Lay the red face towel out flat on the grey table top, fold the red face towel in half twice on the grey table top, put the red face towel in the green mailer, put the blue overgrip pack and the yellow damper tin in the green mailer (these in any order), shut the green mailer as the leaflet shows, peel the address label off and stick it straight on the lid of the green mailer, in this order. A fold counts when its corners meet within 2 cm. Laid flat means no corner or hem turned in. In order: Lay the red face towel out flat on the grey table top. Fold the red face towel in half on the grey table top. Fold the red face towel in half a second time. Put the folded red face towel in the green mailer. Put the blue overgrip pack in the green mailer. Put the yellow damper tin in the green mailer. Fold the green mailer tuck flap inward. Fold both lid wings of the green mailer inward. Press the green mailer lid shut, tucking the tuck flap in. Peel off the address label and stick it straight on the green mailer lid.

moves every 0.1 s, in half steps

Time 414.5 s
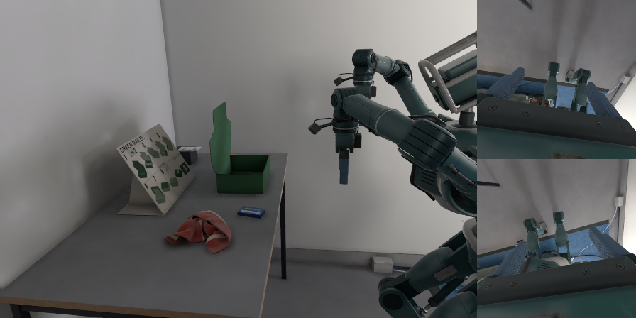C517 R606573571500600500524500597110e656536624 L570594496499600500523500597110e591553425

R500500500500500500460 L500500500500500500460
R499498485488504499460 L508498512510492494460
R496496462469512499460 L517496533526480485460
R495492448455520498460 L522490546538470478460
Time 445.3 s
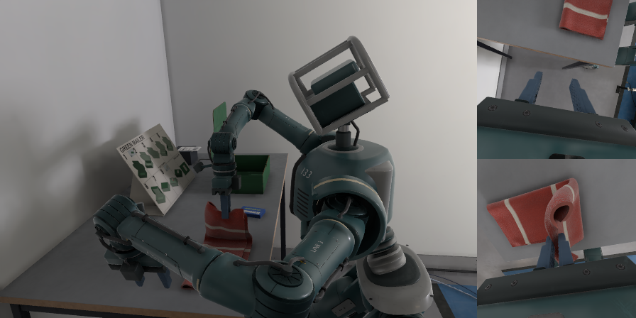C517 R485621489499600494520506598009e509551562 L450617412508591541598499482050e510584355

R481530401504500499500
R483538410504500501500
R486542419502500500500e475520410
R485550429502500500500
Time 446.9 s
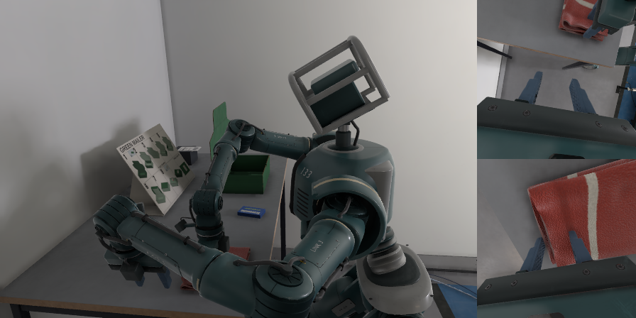C517 R478645450501600500520500598044e497567519 L450617412508591541598499482050e510584355

R495482476
R497466479
R497448485
R497432493
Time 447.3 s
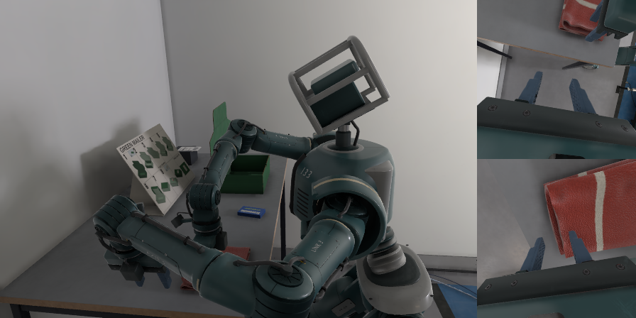C517 R477638445501600500520500598044e498565516 L450617412508591542598499482050e510584355

R500428500e514464503
R502452502
hold
hold
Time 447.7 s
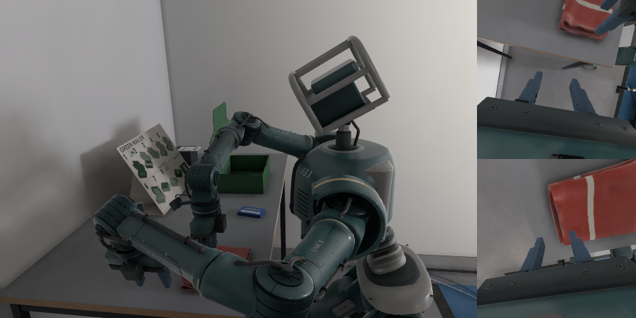C517 R477628445501600500520500598044e500560516 L450617412508591542598499482050e510584355

hold
R505490548497482505500
R513478597493464511500
R518470619491458512500e507464641
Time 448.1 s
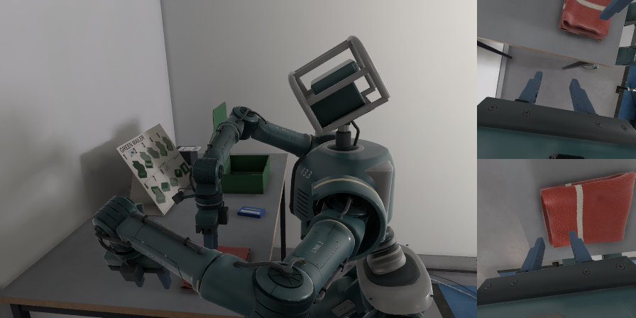C517 R478626455497600497508503600044e500557529 L450617412508591542598499482050e510584355

R519472617493458511500e520472638
R519472617493458511500e528486638
R518472619493456511500e538500640 L503500507498496500500
R519472617493456511500e549510638 L513504540492478500500
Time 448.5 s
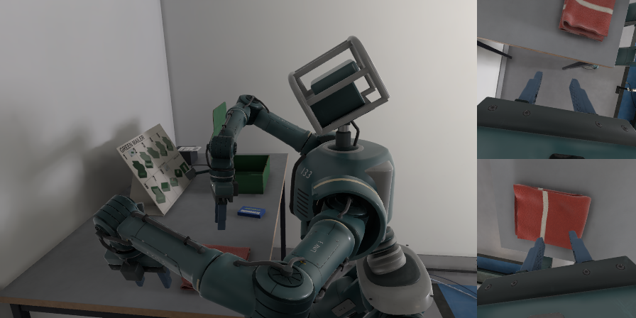C517 R482619481490599489476508597044e506553559 L451617412508591541599499483050e511585355

R519472617495458511500e560520635 L524510573484460498500
R521472617495458511500e571530629 L531512589482450498500
R519476617493460511538e580540619 L533510591482448498500
R520482609496470507500e583540603 L535510590482448496500
